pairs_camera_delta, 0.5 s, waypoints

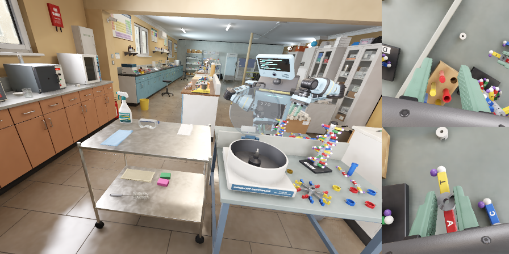R 615 40 1379, -3 95 -32, -100 -4 -4, 23. L 704 -94 1099, -31 89 33, -25 -41 88, 36. Base. Camera 618, 6 -92 -40

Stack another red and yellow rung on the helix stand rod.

R: position x=+60 y=-173 z=-31 rotation rx=+3.9 ry=-31.3 rz=-12.9 grip=-23 | L: position x=+0 y=+0 z=+0 | base forward=+0 left=+0 turn_left=+0.0
